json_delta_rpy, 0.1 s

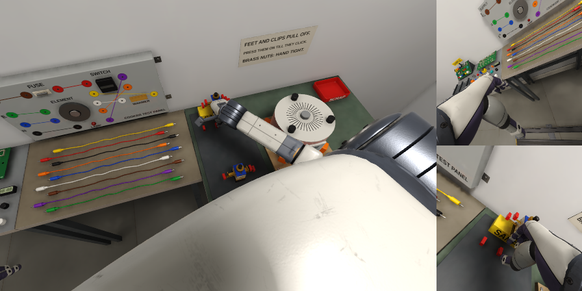R 531 -320 835, 10 -3 -99, 95 -30 10, 14, tips 15 26 125, 15 67 126, 6 43 74, -10 40 66, -21 39 59. L 319 380 932, 0 0 -100, -100 0 0, 96, tips 15 12 123, 21 -106 124, 4 -106 125, -13 -107 122, -28 -104 102. Base. Head -34 60. Camera 106 -37 1526, 41 -28 -87, -56 -83 0

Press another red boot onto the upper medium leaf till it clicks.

{"right": {"position": {"x": 0.3, "y": 0.5, "z": -0.4}, "grip": 0.14}}
